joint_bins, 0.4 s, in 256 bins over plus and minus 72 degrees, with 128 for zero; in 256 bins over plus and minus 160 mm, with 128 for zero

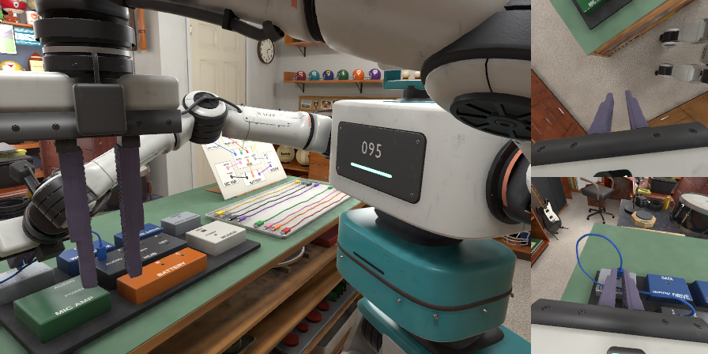R joints 101 7 -126 56 -114 84 111, 696 -270 81, 43 -69 -58, -85 -53 0, 12. L joints 116 21 -94 68 -69 104 -31, 520 123 226, 0 0 -100, -99 -17 0, 26. Torso joints 335. Base. Camera 498 447 380, -35 -91 -23, -93 36 1

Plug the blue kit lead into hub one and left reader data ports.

126 127 128 127 127 127 129 0 128 128 128 128 128 128 128 51 128 128 128 128
